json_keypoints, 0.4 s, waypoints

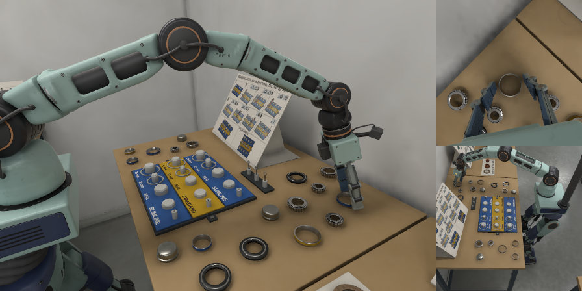R 747 -217 14, 25 -15 -96, -50 -86 1, 73. Base. Camera 188 -591 435, 39 83 -40, 89 -45 -6
{"arm": {"points": [717.4, -198.9, 129.2, 770.7, -177.4, 14.1, 724.2, -257.4, 14.8]}, "base": [0.0, 0.0, 0.000]}

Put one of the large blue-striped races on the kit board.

{"arm": {"points": [716.9, -199.7, 129.4, 765.1, -187.5, 14.7, 730.1, -247.5, 14.7]}, "base": [0.1, 0.0, 0.000]}
